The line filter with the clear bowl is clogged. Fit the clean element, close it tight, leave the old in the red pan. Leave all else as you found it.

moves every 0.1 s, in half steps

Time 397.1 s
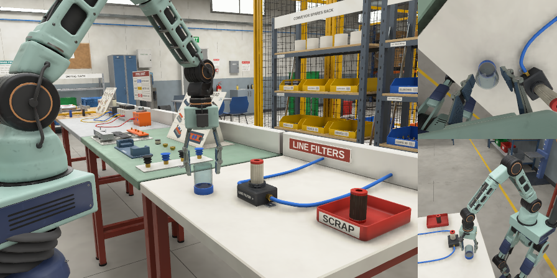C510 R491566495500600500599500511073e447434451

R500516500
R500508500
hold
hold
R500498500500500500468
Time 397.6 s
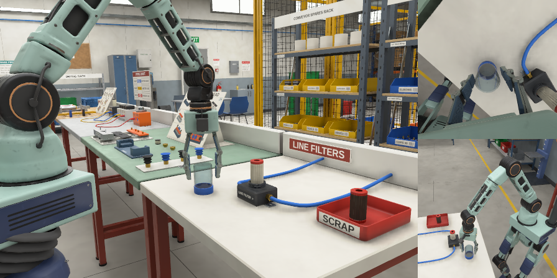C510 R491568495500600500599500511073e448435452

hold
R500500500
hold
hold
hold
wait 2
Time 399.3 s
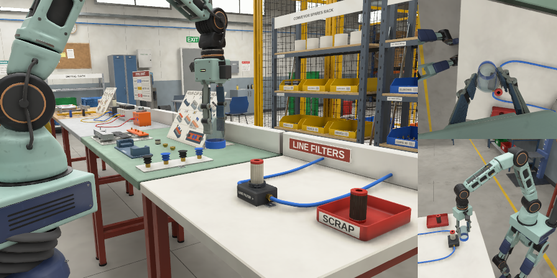C510 R503532488500600500550500587055e444427435

R596496451500436500500
R596500451500438500500
R582510458500442498500
R566518466500448498500
R538524480499462498500
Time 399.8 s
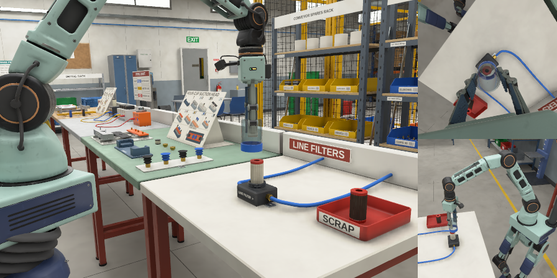C510 R527534476499600500496500600055e458433431

R516526494499476498500
R504518499
R500504498500498500500
hold
hold
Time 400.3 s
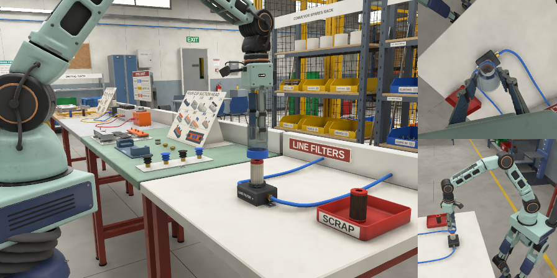C510 R529537475500600500485500599055e460435431

R497520503
R497542505
R497556503
R500556500
R500548500
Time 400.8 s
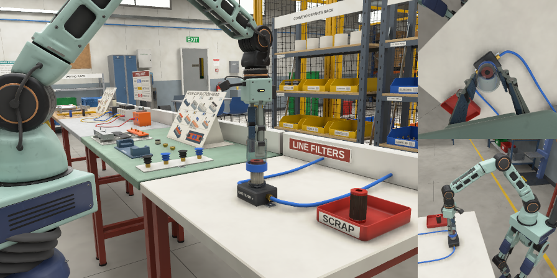C510 R528547476500600500485500599055e464438433

R500534500
R498524500
R500518500
R500514500
R500512500
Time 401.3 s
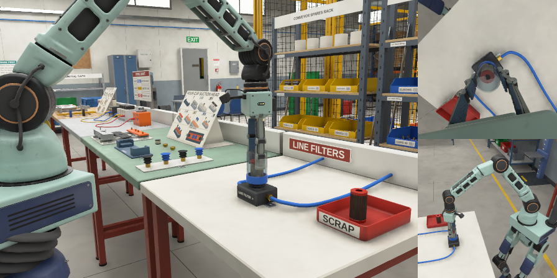C510 R528555476500600500485500599055e466440433

hold
R501502502
hold
hold
R501502502500522500500
R501502502500546498500
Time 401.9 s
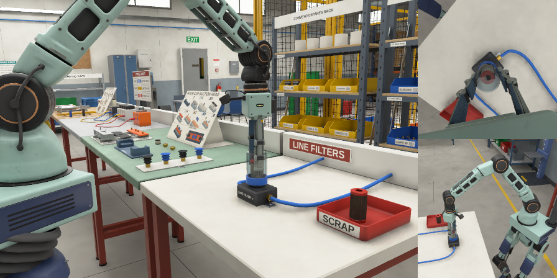C510 R528556476500600500497500600055e466440434

R501502502500572498500
R501502502500592498500
R501502502500602498500e484498531
R501502502500604498500
R502500500500606498500
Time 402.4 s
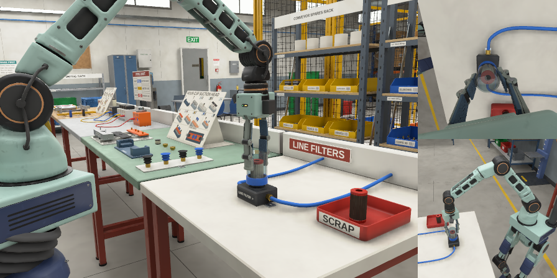C510 R528556476500600500568500573055e463440440

R500500500500604498500
R500500500500602498500
R500500500500602498500
R500500500501602496500
R498500500499604496500
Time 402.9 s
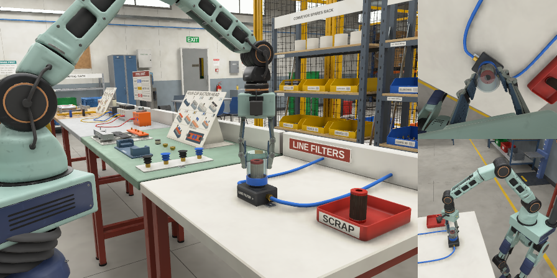C510 R529556476499600500599501484055e460440447

R498498501499602498500
R498498501499602498500
R498498501499602498500e481506535
R498498501499602498500
R498498501498602500500
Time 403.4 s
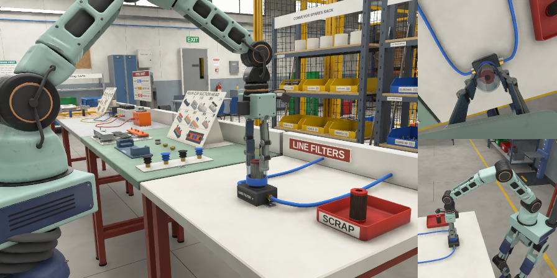C510 R529557475500600501532501405055e456441454

R497498503498602500500
R495496503498600500500
R495496503500600500500
R497496505500602500500
R497496505500602500500
